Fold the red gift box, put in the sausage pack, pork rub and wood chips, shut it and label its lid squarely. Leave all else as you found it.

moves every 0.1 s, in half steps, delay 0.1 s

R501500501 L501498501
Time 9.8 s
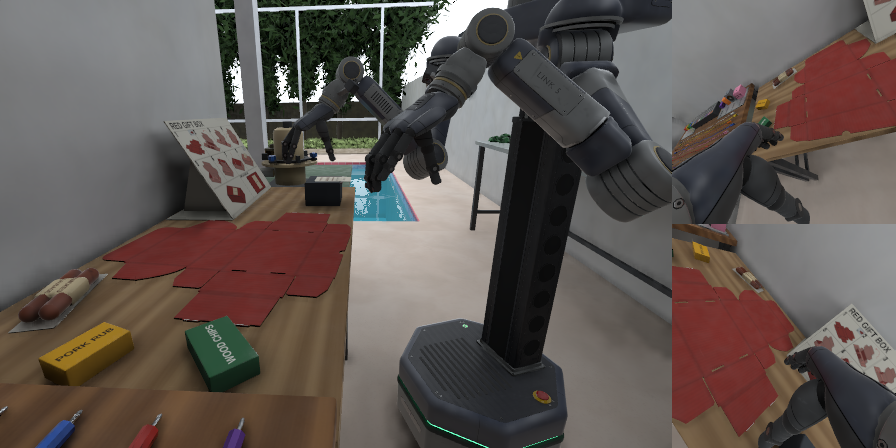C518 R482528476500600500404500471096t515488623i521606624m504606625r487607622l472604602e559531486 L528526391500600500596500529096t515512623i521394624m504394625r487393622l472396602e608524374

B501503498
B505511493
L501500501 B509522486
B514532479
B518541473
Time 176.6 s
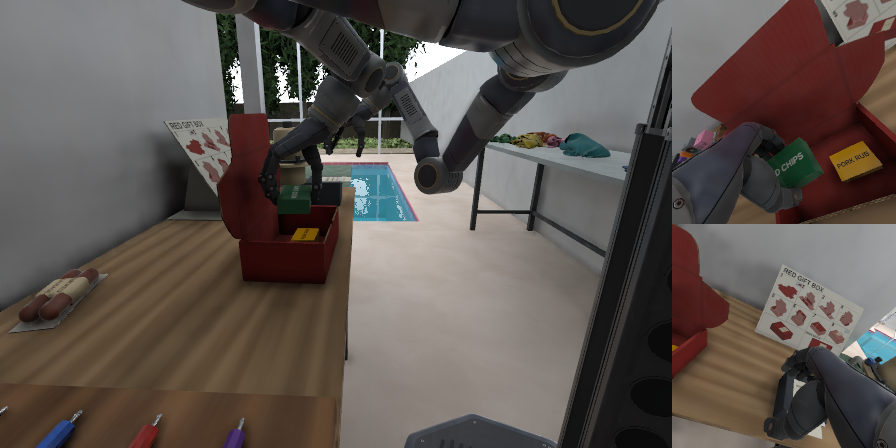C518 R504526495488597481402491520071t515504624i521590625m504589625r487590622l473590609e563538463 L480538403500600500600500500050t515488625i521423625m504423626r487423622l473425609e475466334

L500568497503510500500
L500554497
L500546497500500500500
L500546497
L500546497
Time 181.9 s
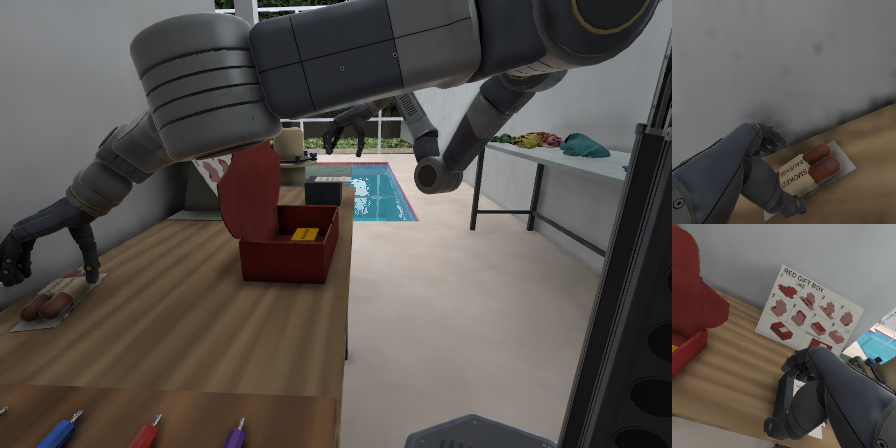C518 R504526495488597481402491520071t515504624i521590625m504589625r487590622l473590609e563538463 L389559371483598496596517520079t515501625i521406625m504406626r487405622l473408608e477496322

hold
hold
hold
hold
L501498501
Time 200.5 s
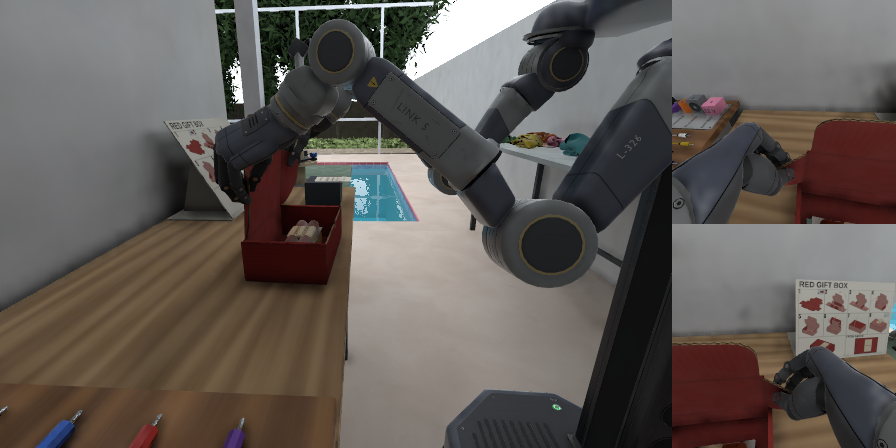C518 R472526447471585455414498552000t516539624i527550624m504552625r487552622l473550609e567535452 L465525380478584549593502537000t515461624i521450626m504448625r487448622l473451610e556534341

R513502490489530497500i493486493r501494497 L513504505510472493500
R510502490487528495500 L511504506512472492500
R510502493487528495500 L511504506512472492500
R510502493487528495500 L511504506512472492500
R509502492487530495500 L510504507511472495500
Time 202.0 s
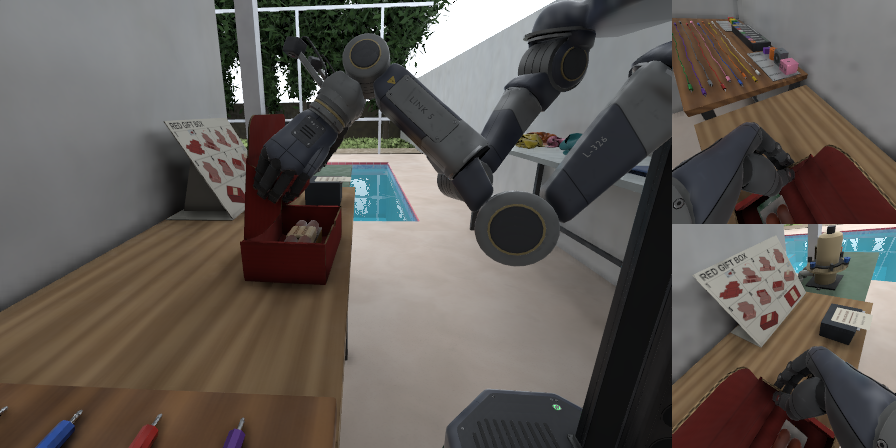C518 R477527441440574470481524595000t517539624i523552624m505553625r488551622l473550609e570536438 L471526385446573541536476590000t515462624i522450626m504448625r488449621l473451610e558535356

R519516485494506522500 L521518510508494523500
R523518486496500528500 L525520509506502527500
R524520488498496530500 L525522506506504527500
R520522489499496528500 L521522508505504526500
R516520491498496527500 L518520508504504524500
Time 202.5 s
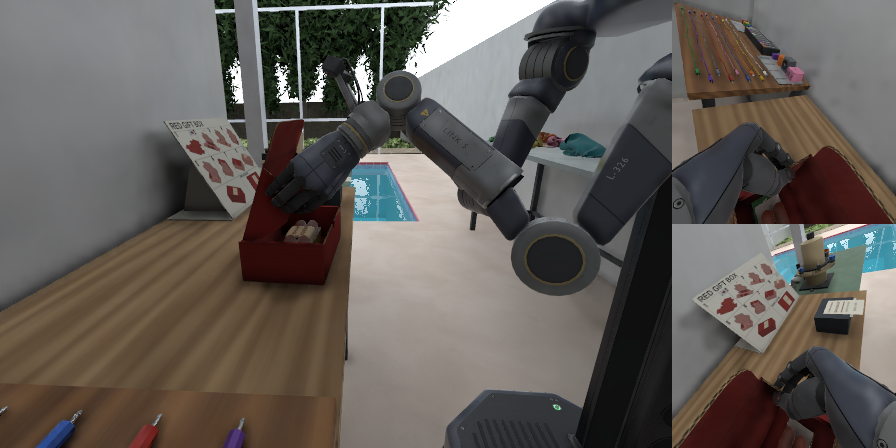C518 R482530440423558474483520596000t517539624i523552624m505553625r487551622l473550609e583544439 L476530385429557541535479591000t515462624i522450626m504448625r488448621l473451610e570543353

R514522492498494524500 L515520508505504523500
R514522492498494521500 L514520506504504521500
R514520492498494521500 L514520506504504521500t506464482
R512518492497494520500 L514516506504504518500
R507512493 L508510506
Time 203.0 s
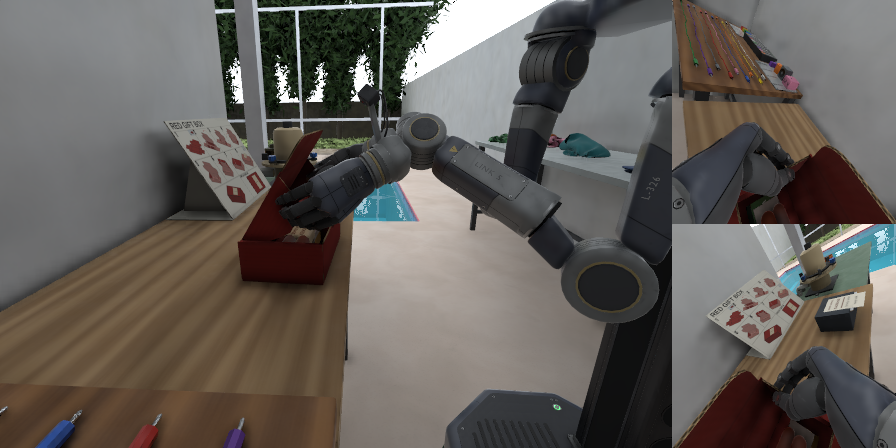C518 R486534440413542475479514597000t517539624i523552624m505553625r487552622l473550609e598551445 L480534384419541541539485591000t515462624i522450626m504448625r488448621l473451610e585550349

R502506493496496504500 L503504509503504503500
Rt503533483m500488494r501494497
hold
Rt502525489i498489495m500491496r501495498 L500500508
R502502496t500509497i499496499m500497499r500498500
R501502499t500499500i500501500m501501500r500501500l500501500
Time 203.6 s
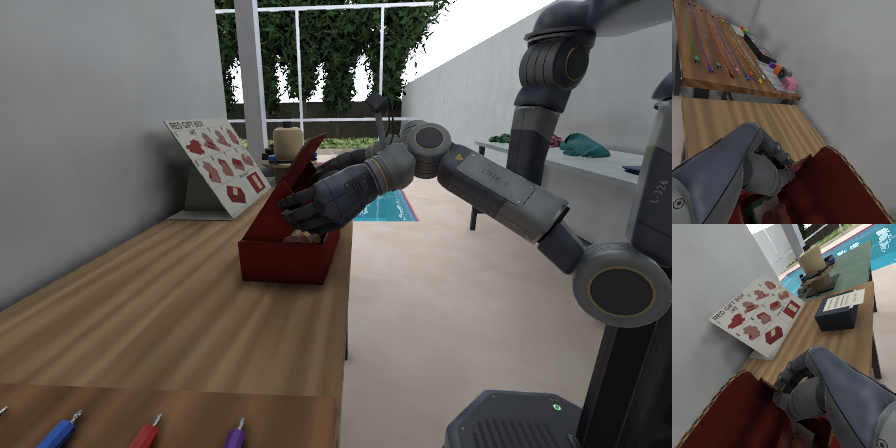C518 R486535439411538475478513597000t516539624i523552624m504553625r488552622l473550609e602551446 L481535384417538542539486591000t515462624i522450626m504448625r488448621l473451610e589551349

Rt500498500i500502500m501502500r500502500l500503500
R503502500t500498500i501503500m501504500r500504500l500504500
Rt500497500i501504500m500504500r500504500l500505500
R504496502t499489500i500513500m500511500r499514500l499517500
R525488512t499481500i500522500m499524500r500525499l499524500
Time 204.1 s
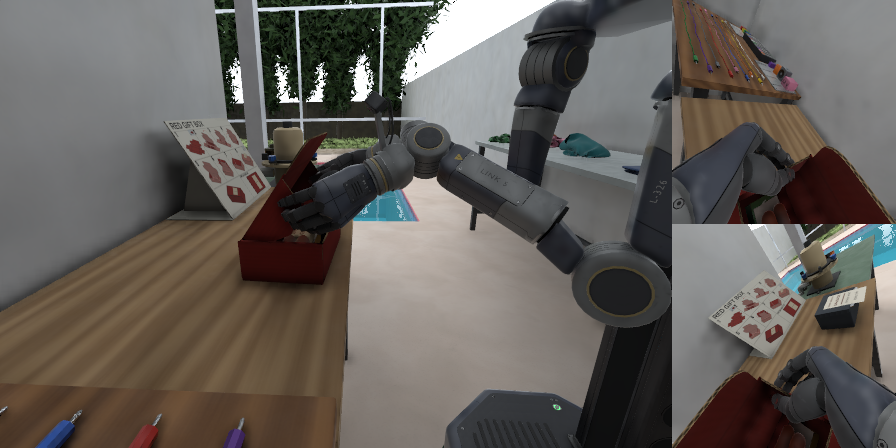C518 R487535440412538473477515596008t516534624i524557625m505558625r487557622l473555609e603552446 L481535385418538542540486591000t515462625i522450626m504448625r488448621l473451610e588551349

R549478525501498501500t499476500i499527500m499523500r501527499l499524501
R560474531504494502500t499474500i498527500m499522500r501525500l498525498 Lt507464481
R556474530507488502500t500477500i498519501m500521500r500520500l500520496
R535482522510478502500i499512500m500515500l502513496
R515490513514470503500
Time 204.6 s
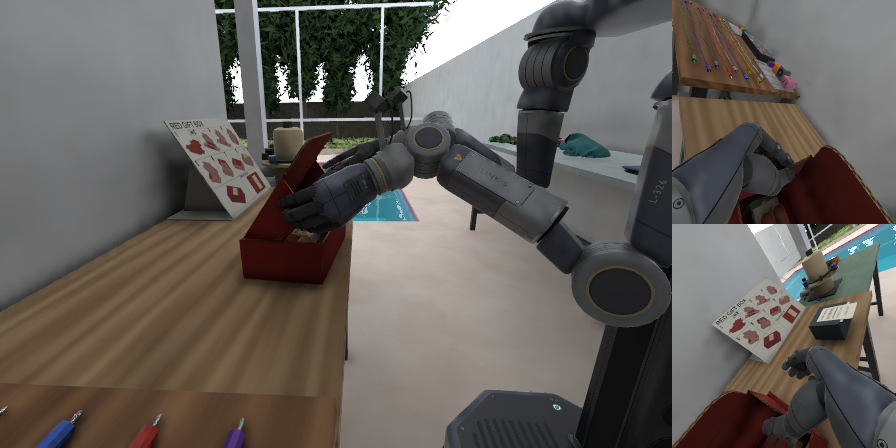C518 R499529446414538468470511595081t515499625i522595626m504594626r488596622l471594607e612553450 L481535385418538543540486590000t515462625i522450625m504448625r488448621l473451610e588551349

R507494510517466503500l501503499
R504492510517466503500r500501500l500502499
R503492509517466503500
R503492509517468503500
R505492509517468503500
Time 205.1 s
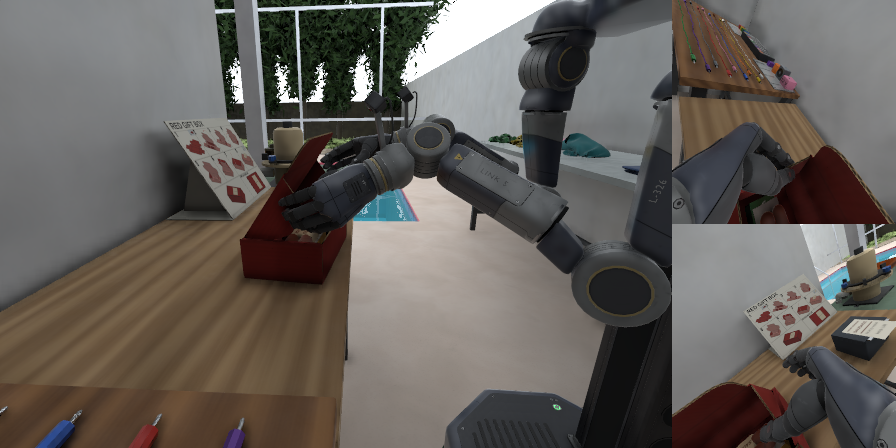C518 R500528448426543448441496581088t515495625i522598625m504598625r487599622l473597606e618553452 L481535385418538543541486590000t515462625i522450625m504448625r488448621l473451610e588551349

R504492507517466503500
R504492507517466503500
R504492507517466503500
R503492506517466503500
R503490506515466505500
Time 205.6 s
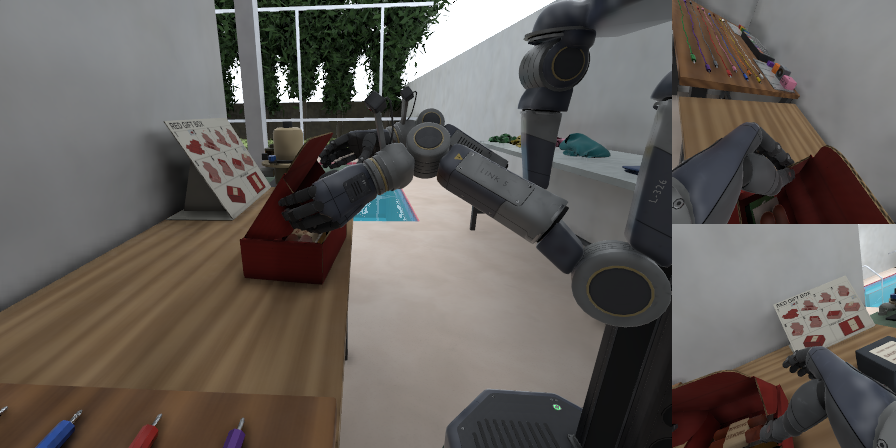C518 R502526450443550435420483557088t515495625i522598625m504598625r487599622l473596606e613553451 L481535385418538543541486590000t515462625i522450625m504448625r488448621l473451610e588551349

R505490506517466506500
R505492506518466505500
R503492506517466503500
R503492506517466503500
R503492506517466503500
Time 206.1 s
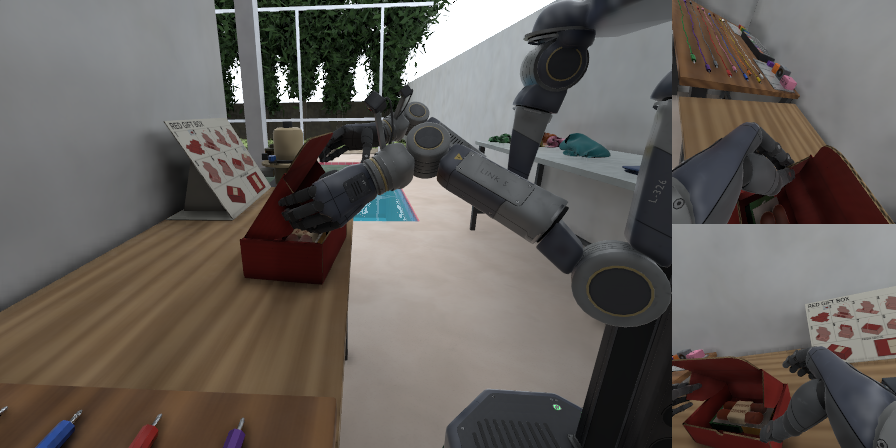C518 R503524451463559428407473526088t515495625i522598625m504598625r487599622l473596606e600551453 L481535385418538543541486590000t515462625i522450625m504448625r488448621l473451610e588551349

R503492506517466503500
R504490504517468503500
R504490504517468503500
R503492503517466503500 Lt508463480r500504498
R503492503517466503500
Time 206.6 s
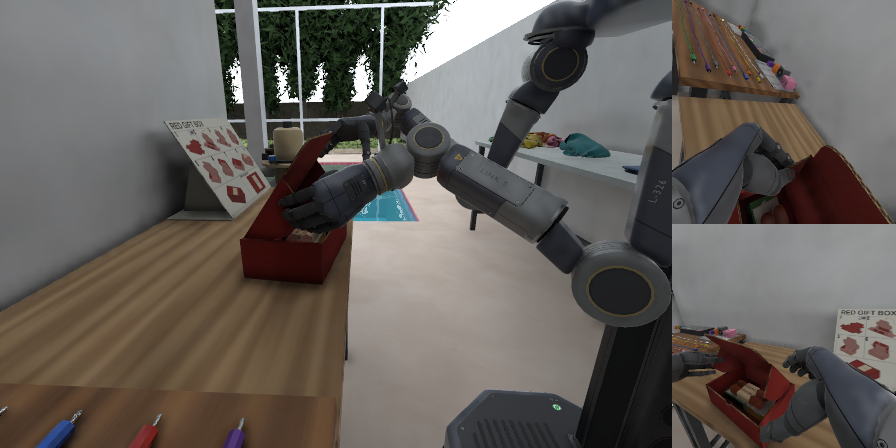C518 R504523453484570430405469491088t515495625i522598625m504598625r487599622l473596606e586547459 L481535385418538543541486590000t515462625i522450625m504448625r488448621l473451610e588551349

R503490503517468503500
R504490504517468503500
R504490504517466503500
R500488500518470502500e465470530
R489480483523482501500e469470529
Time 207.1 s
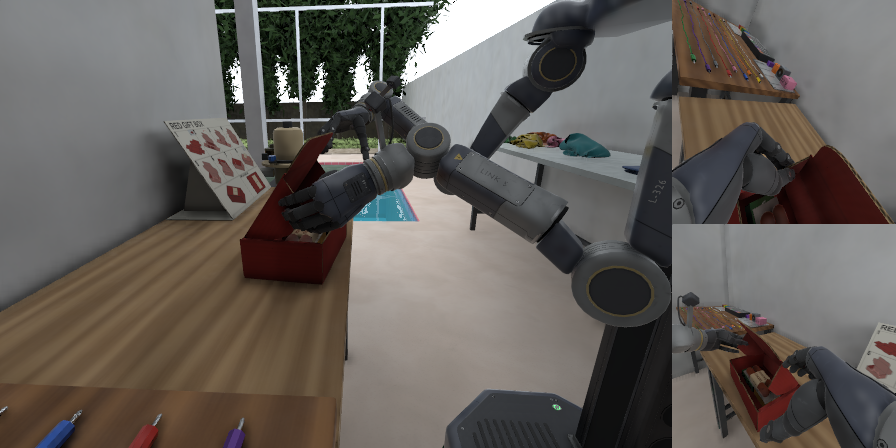C518 R506521455503580440415470457088t515495625i522598625m504598625r487599622l473596606e575539466 L481535385418538543541486590000t516462625i522450625m504448625r488448621l473451610e588551349

R476468465525494501500e467470515
R463460449525510501500
R456458439524524499500
R457456437523530501500
R455456438523530501500
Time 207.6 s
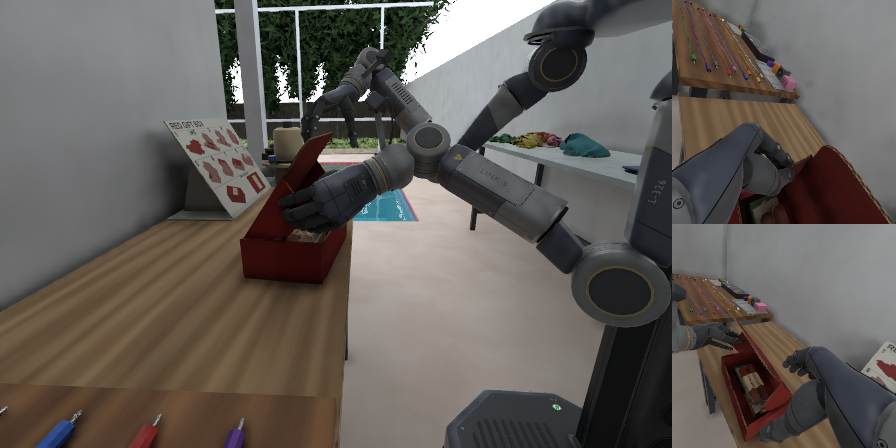C518 R496512444501592460412482456088t515495625i522598625m504598625r487599622l473596606e565531468 L481535385418538543541486590000t516462625i522450625m504448625r488448621l473451610e588551349

R454456439523530501500
R455458438523530501500
R455462438521530499500
R459472439521530499500
R465490442520530498500
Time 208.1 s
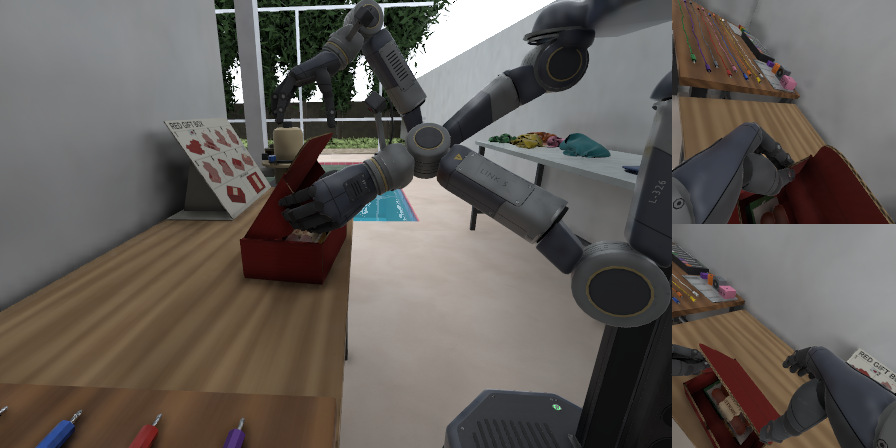C518 R483502428494598481403490480088t515495625i522598625m504598625r487599622l473596606e554519460 L481535385418538543541486590000t516462625i522450625m504448625r488448621l473451610e588551349

R469508444516530496500
R472518444514530495500
R475522447513530496500
R487524454510524496500
R501524466509518497500
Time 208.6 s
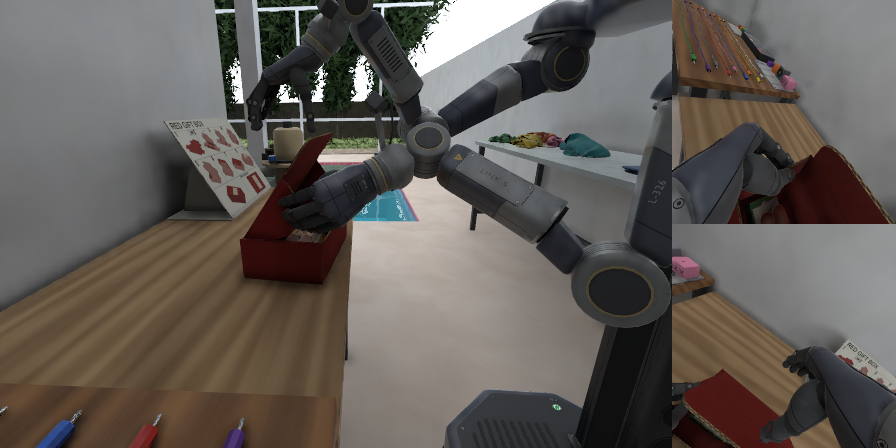C518 R475505414495600497400496507088t515495625i522598625m504598625r487599622l473596606e548510448 L481535385418538543541486590000t516462625i522450625m504448625r488448621l473451610e588551349

R506514483
hold
R503498503500500500500
hold
R503500500 Lt506471486i497515493m500506497r501503499
R507502502500504500500 Lt502490497i499505498m500502499r500501500
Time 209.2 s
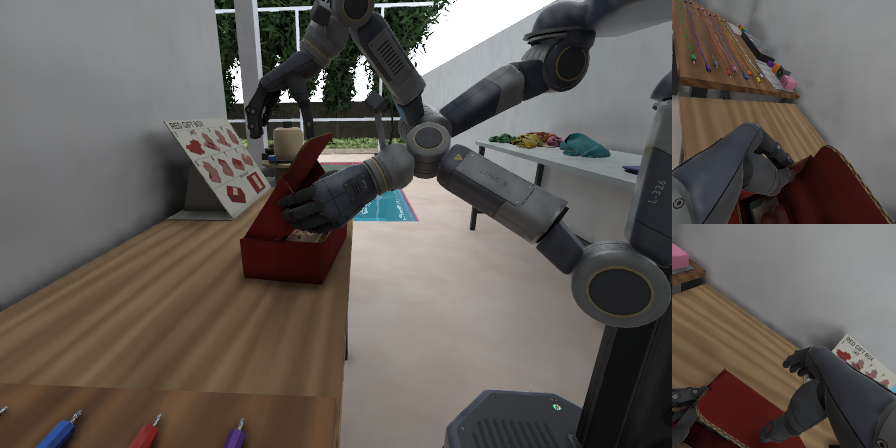C518 R475508411496600501401496513088t515495625i522598625m504598625r487599622l473596606e548509445 L481535385418538543541486590000t516462625i522450625m504448625r488448621l473451610e589551349

R513502505500508500500 L503500500t500501500i499499500m500499500r500499500l500499500
R517502506500508500500 L503498500t500502500i499498501m500498500r500498500l500498500
R515502505500508500500 L507496499t500502500i500497501m500496500r500496500l500496500
R510502505 L527488494t500503499i500496500m500496500r500495500l499495500
Rt499499499 L547478486t500510499i499485499m500488500r500488500l499486500
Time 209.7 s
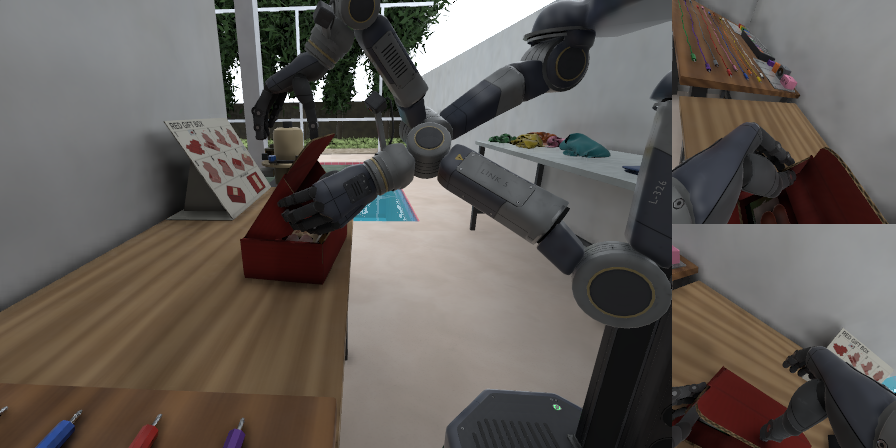C518 R478509411496600501402496519087t516496625i522598625m504598625r487599622l473596606e549511444 L481535385418538543541485590004t516465625i522448626m504446625r488445621l473449609e589551349

Rt498499499 L559472469499502501500t500517500i499479500m500486500r500483500l499481500
Rt498498499 L554472455497506503500t500523500i499472499m500478500r500481500l499478501
L528482463494518503500t500525500i499475499m500476501r500478501l500475500
R504502499 L503494477490530504500t500519500i500480499m500480501r500483501l500477497
R520520498499500499500t499497500 L493500487488534508500t500510500m500486500r500485500l501486497
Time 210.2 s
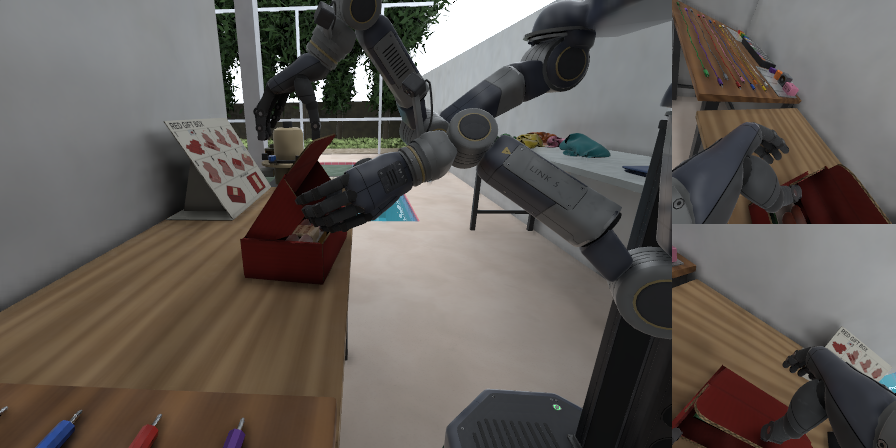C518 R478509412497600501402496519087t515496624i522598625m504598625r487599622l473596606e549511445 L493529377421538548547488587056t515490625i521418626m504420625r488421622l471420611e601553346

R538540494499500496500 L490500490488534508500l501494498
R548552493499500496500 L492500491487534507500
R550556491500500497500 L492500491487534507500l500498499
R545562493500500497500 L490500493489534505500
R540566493 L489498491489536505500
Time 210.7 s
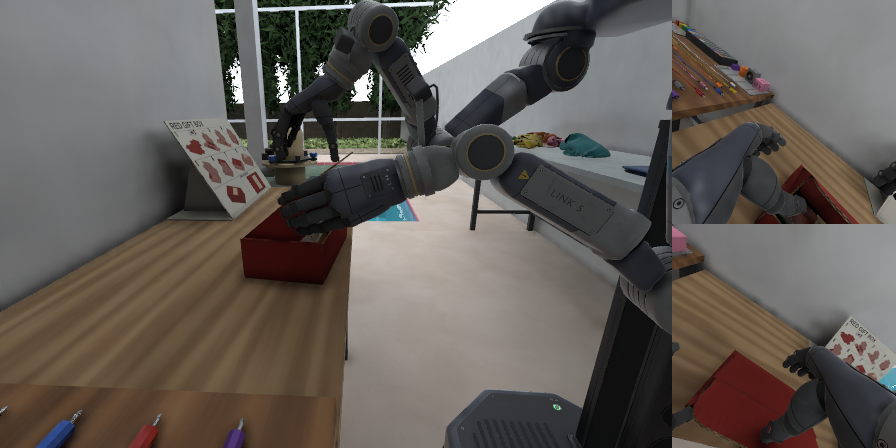C518 R487519410499600500402499519089t515494625i522598625m504598625r487599622l473597606e555521445 L491530375437540567573500568078t515500625i521407626m504407625r488406622l472406608e607553346

R534568495500500497500 L490500493487536507500
R528568495500500497500e535538514 L490498493488534508500t501499500
R521566496499500496500t500499499 L489498494488534508500
R517564498499500493500 L490498495487536507500
R513552499500500500500t501500499 L492500494487536507500
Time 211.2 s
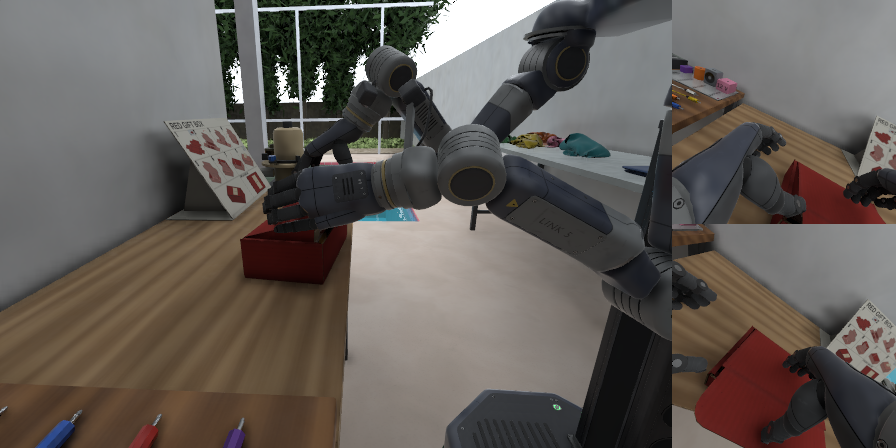C518 R496537408502600500402502519089t514495624i522598625m504598625r487599622l473597606e565532448 L488530373459545579591511541078t515500625i521407626m504407625r488406622l473408608e599553345

R511536497503500511500t501500500 L490500493488534508500
R510522499504500518500 L492498494488534508500
R508514500504500521500 L490498495489536505500
R507510502504500524500 L490498495489536505500
R504510502505500526500 L489498494487534507500
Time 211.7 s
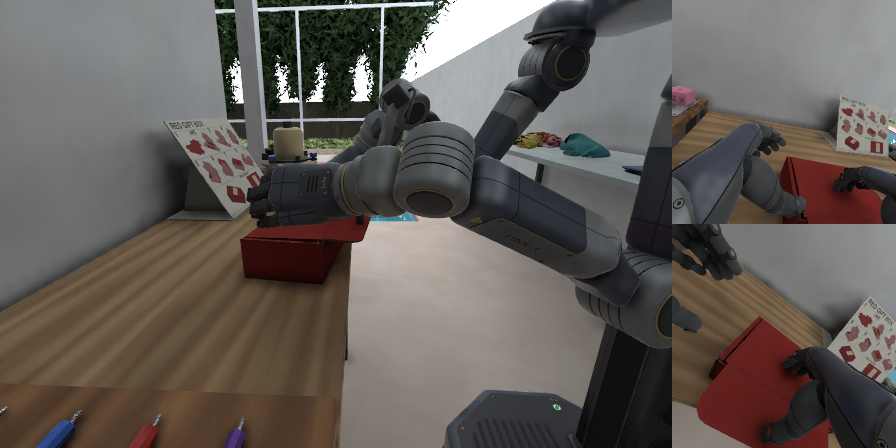C518 R498547408493600502402493519088t515495624i522598625m504598625r487599622l473597606e573540450 L486530371483553583598520507078t515500625i521407626m504407625r488406622l473408608e586550338

R501508501505500526500 L489498497487534507500
R499508501505500523500t501501501 L489498497487534507500
R494508503505500523500 L487500495487534507500e447466467
R491508503505500523500t501504501 L487500495489534505500
R489506505504500521500 L490498495489534505500
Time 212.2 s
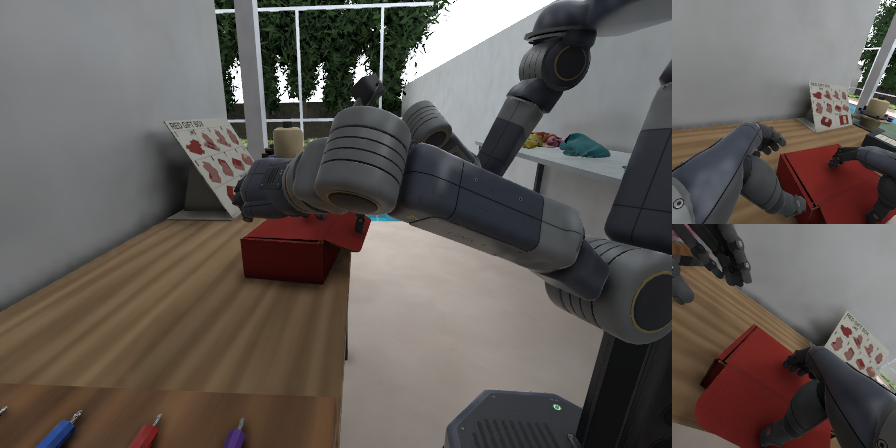C518 R497548408471596506406471518092t515491624i522598625m504598625r487599622l473597606e582545453 L483531370507562578593525472078t515500625i521407626m504407625r488406622l473408608e571542330

R484506507504502518500t501506501 L490498498487534507500
R490506507503502511500t500505501 L489498500487534507500
L490500498487534507500
Rt499503501 L490498498488534508500
L490498498487532507500
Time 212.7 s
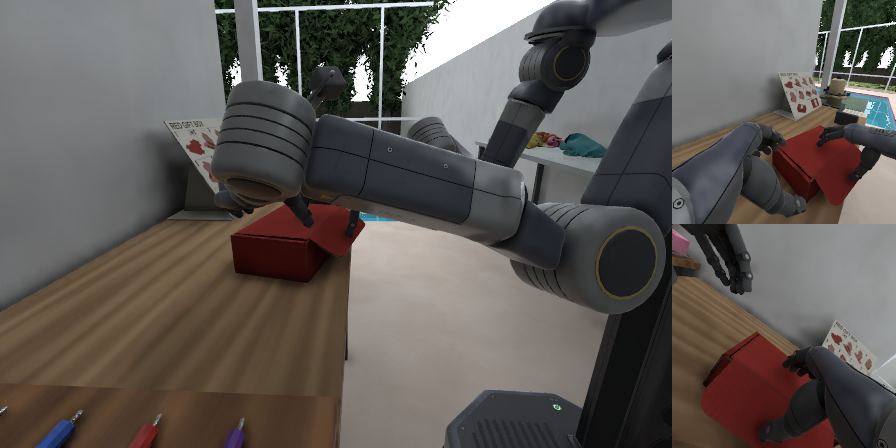C518 R494549408460592507410460518088t517495624i522598625m504598625r487599622l473597606e585546454 L481531368527571565577525441078t515500625i521407626m504407625r488406622l473408608e557529325

R498504504t498503501 L489500500486532505500
L484504501484528507500
L471512508481508507500
Rt498503500 L460524510477486508500
L456528511477474508500
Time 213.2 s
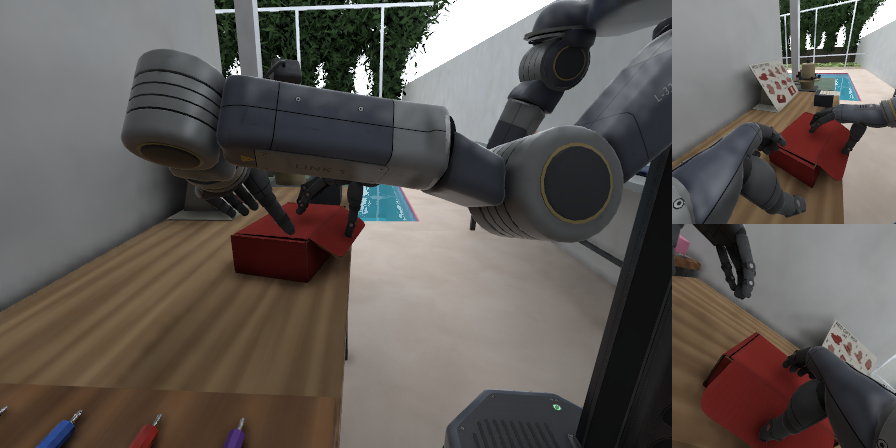C518 R494548408460591507410460518088t516495625i522598625m504598625r487599622l473597606e585546454 L476533367536581547559519421078t515500625i521407626m504407625r488406622l473408608e545515326

Rt497503500 L457528513480470508500
L458530517480470508500
L463534524480472508500
L476540545486480505500
Rt497502500 L491544563493488504500
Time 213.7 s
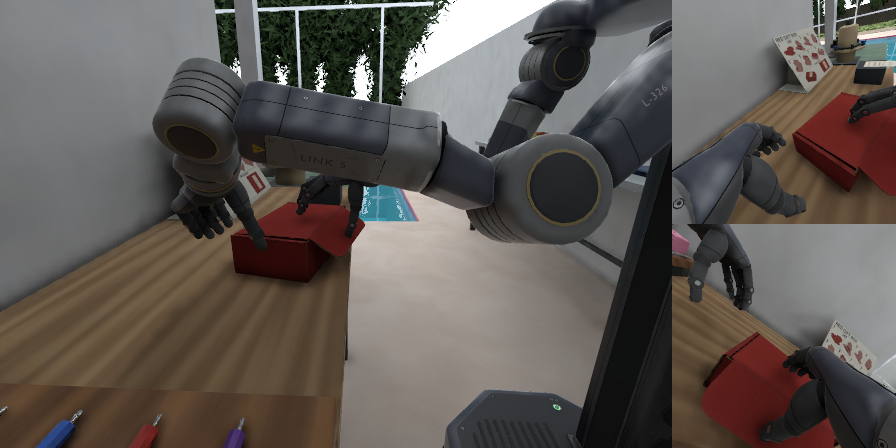C518 R494549408460591507410460518088t516495625i522598625m504598625r487599622l473597606e585546454 L463542371520591537576509436078t515500625i521407626m504407625r488406622l473408608e546518329

L500542566
L503534555e501510518
L503520533
hold
L504498502500500500500
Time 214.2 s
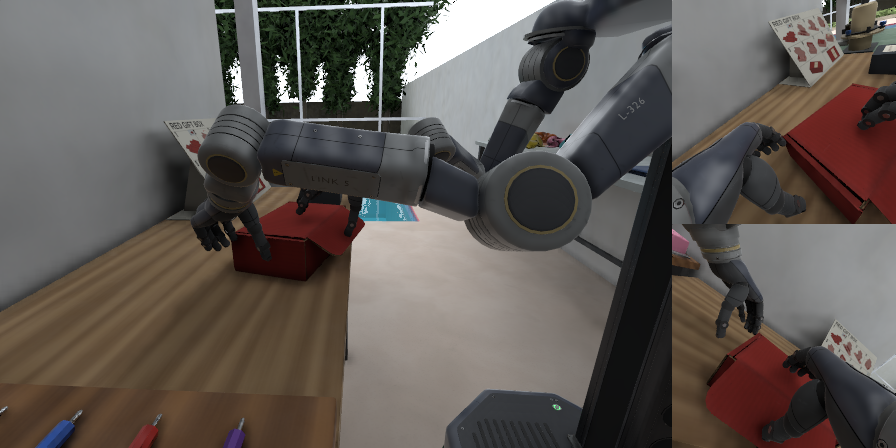C518 R494549408460591508410459518086t513497625i522598625m504598625r487599622l473597606e585547454 L462552384516592535579508440078t515500625i521407625m504407625r488406622l473408608e547522334

hold
Rt501499500 L500498500500502500500
L493498496497508503500
L485496492496512507500
Rt501498500 L474498502497510514500
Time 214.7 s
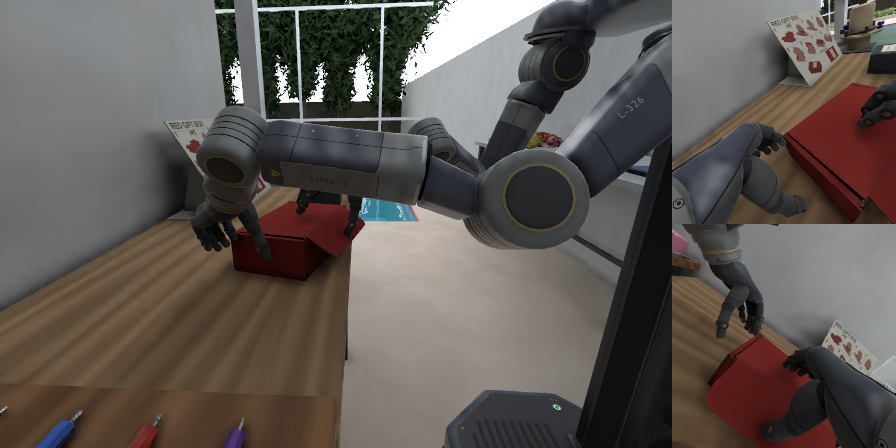C518 R494549408460591508410459518086t513497625i522598625m504598625r487599622l473597606e585547454 L461552384517593534578508438078t515500625i521407625m504407625r488406622l473408608e546521334

Rt501498500 L470504518497506517500
Rt502498500 L483506538495510513500
Rt502498499 L503506552496516507500
R500504506500506500500t502498499 L517504547496514504500
R497506508500512500500t502498499 L525506532497508500500
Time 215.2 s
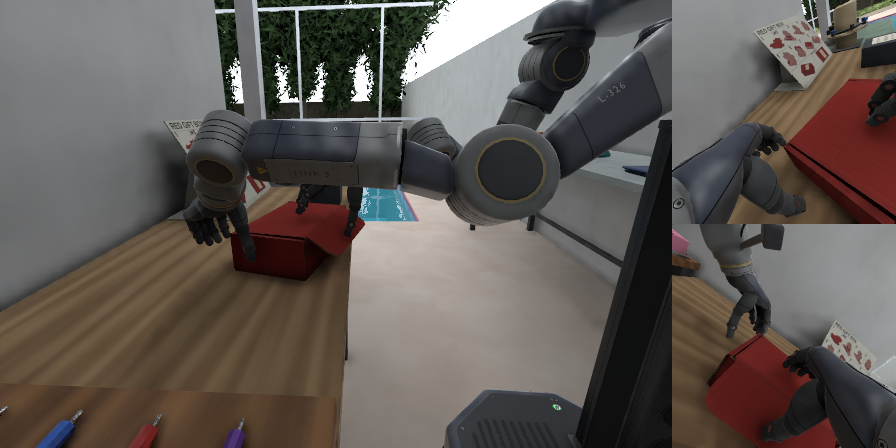C518 R494549408460591508410459518087t514496625i522598625m504598625r487599622l473597606e585547454 L456553391510595529569514429078t515500625i521407626m504407625r488406622l473408608e542516340

R494508508500516500500t501498500 L519504515500504500500
R493508510500514500500 L507500504
R488504508501510504500 L500498500500500500500
R486500508504506507500 L501498501
R481492509503504503500t501503501
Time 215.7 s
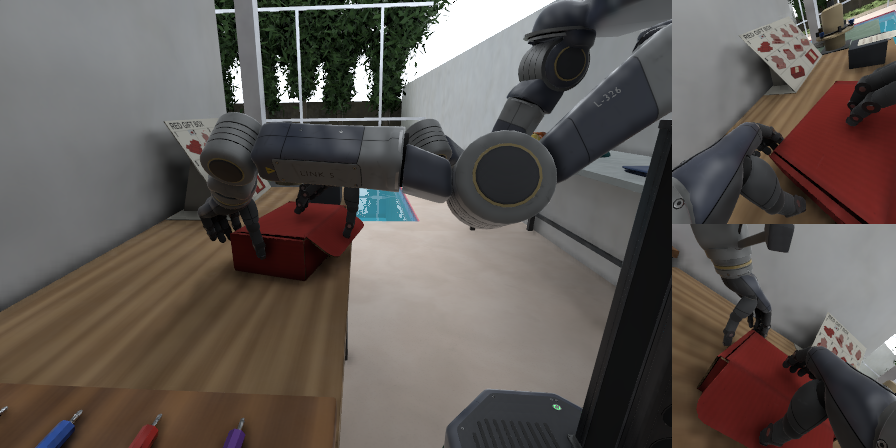C518 R493549410461591512413459527092t515491623i522598625m504598625r487599622l473597606e583545452 L459554395511596527566514426078t515500625i521406625m504407625r488406622l473408608e543517341

R477482511499502496500t501505501
R477478511496500490500t501508502
R483482508496500487500t501509502 Li501503501
R488484508496502487500t501509502 Li501504501
R491484505495500489500t501508502 Li501504500
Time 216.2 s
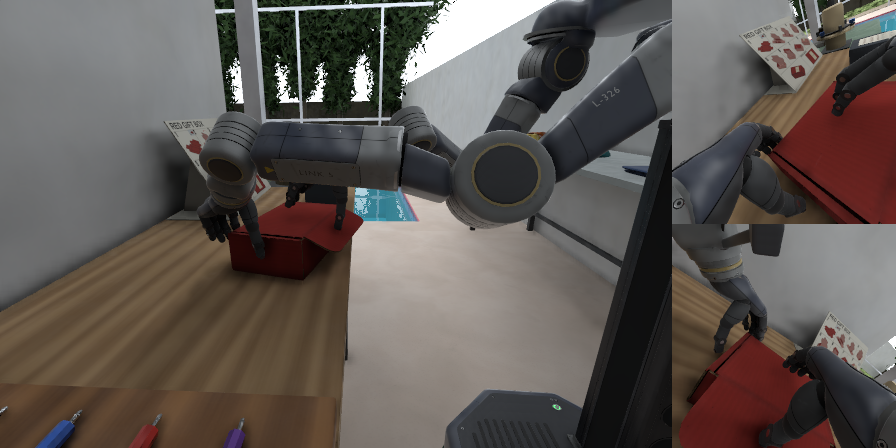C518 R488546412467594511411465529091t515492624i522598625m504598625r487599622l473597606e577542451 L459554395511596527567513427079t515500625i520404625m504407625r488406622l473408608e543517341

R496488504497500494500 Li501505500
Rt499500500
R503498500500500500500t499497499
Rt499496499
Li500501500
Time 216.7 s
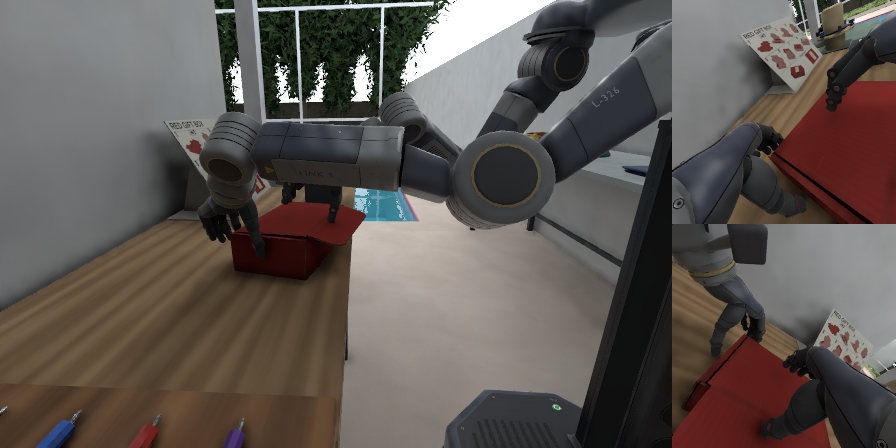C518 R487544412472596509409470530085t516498625i522598625m504598625r487599622l473597606e574540450 L459554395511596527566513426077t515500625i521408625m504407625r488406622l473408608e543518341

hold
hold
Li500500501
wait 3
R518498499501498501500 L503498500
R537496495501496504500 Li500500499
R551498490501496507500e527516511
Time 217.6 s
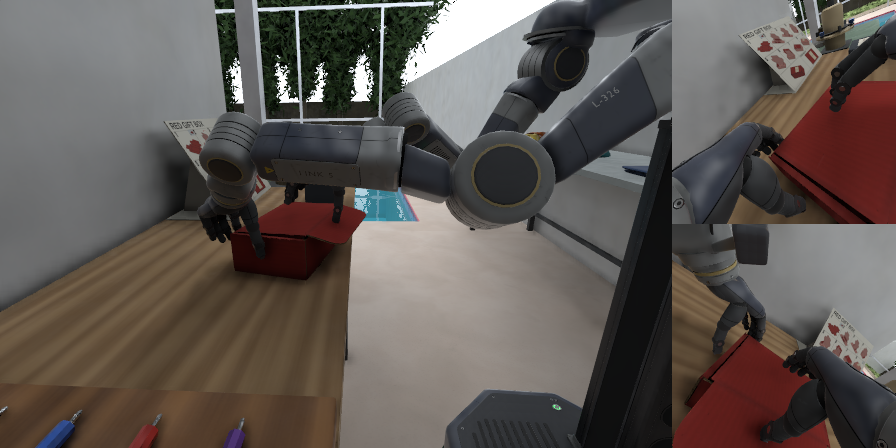C518 R489543412471595509409470529088t515495625i522598625m504598625r487599622l473597606e574540450 L459554395511596527566513426078t515500625i521408626m504407625r488406622l473408608e543518341

R556504486501498507500
R550514486503500509500 Li500499500
R540522487503500509500 L503498500
R523528495503500509500
R507526499503500509500
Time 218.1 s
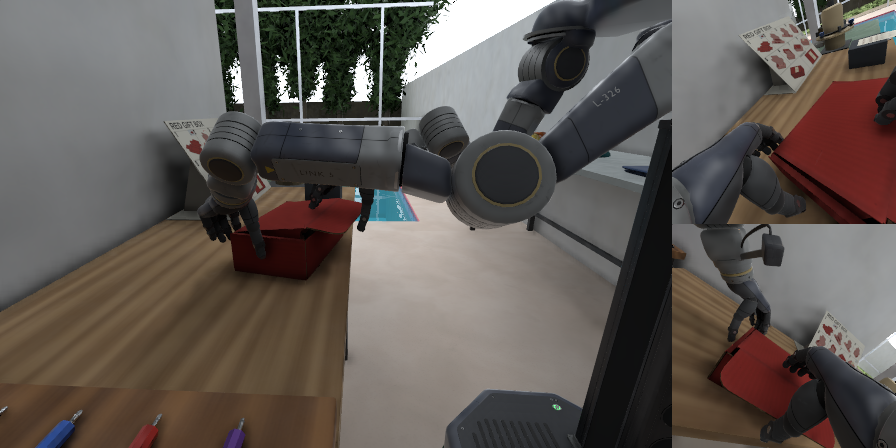C518 R501547409464593511411462527088t515495624i522598625m504599625r487599622l473597606e584546452 L459554394511596527566513426078t515500625i521406625m504407625r488406622l473408608e543517341

R497518503504500507500i499500500
R493510504503500509500
R491508505503500511500
R491508505504500516500i500500501
R493506504506500521500
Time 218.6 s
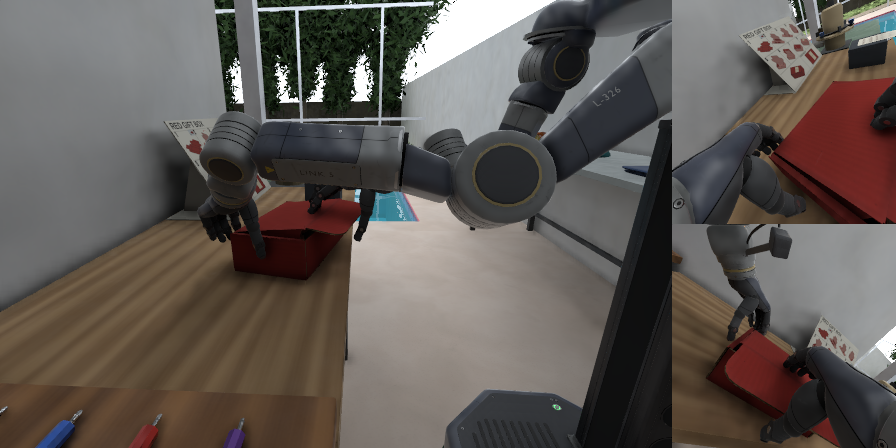C518 R499550409454588514416452525089t515495624i521599625m504599625r487599622l473597606e589548453 L459554394511596527566513426078t515500625i521406625m504407625r488406622l473408608e543517341

R494500503508500523500
R494492503505500520500i500499500
R491486503504500516500
R487482504503500509500
R484480507501500504500
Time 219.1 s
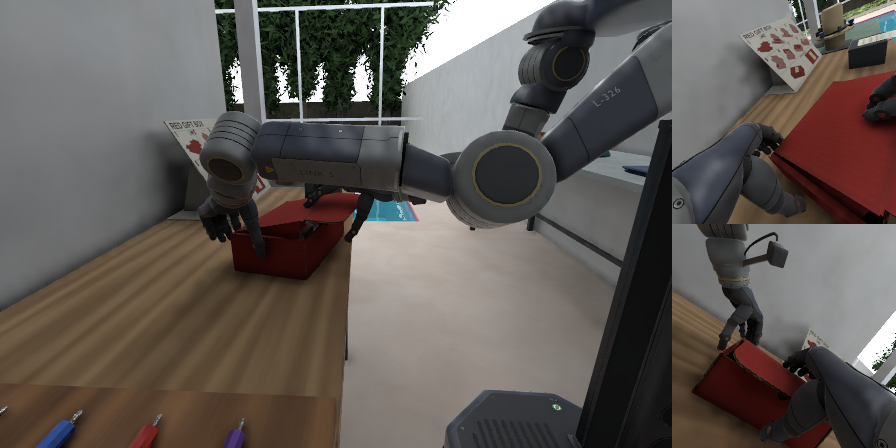C518 R496549410440578518425437522088t515495624i521598626m504599625r487599622l473597606e594550455 L459554394511596527566513426078t515500625i521406625m504407625r488406622l473408608e543517341

R480478508500500500500
R477478508497500494500
R476480509497500489500 Li500501500
R471482511496500484500
R467484512494500479500 Li502505501
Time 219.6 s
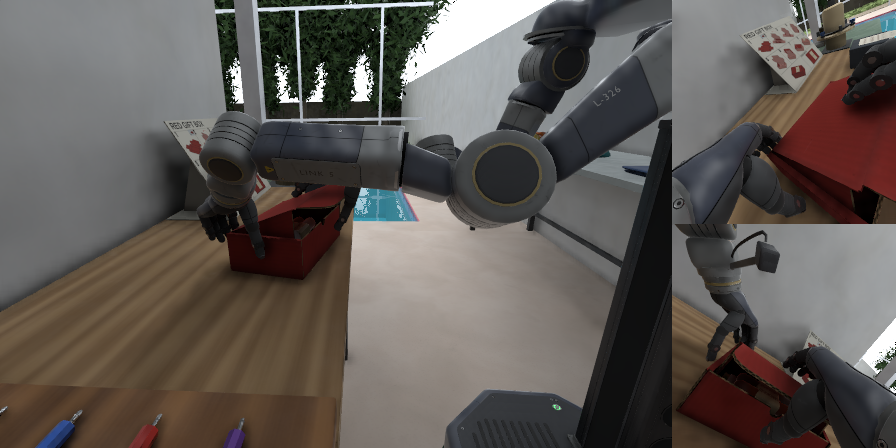C518 R490543412444581517422441523090t515494624i521598626m504598625r487599622l473597606e588547454 L459554394511596527567514427080t515500625i519402624m504407625r488406622l473408608e543517341

R467488512492502477500 Li503508502
R469494510492502477500t501503501 Li503510502
R473502509495502477500i500499500 Li503512502
R481508509498502483500t501505501 Li504515503
Rt501506502i500496501m500496501r500498500 Li506516503m501501500
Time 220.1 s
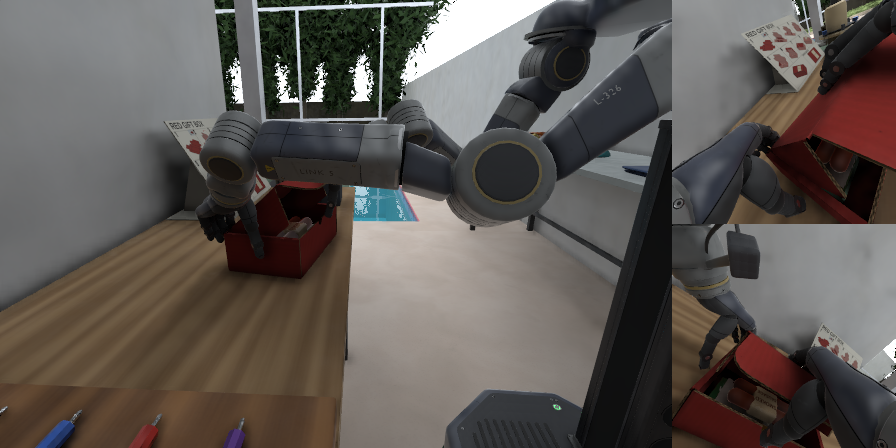C518 R484539414458590512414456525095t514491623i521602625m504602625r487601621l473598606e576542453 L458554394510596527568513428082t515500625i517399624m503406625r488406622l473407608e543517341

R494518505t501507502i500495501m500495501r500497500l499501499 Li506517503m501502500
Rm500494501 Li505518502
Rm500497501r500497501l499499500 Li505520502
R506512503497502491500t501504501i500498501m500499500r500499501 Li505521502
R526496498496500487500t499500500i500500501m500500499r500501500l500501500 Li505521502
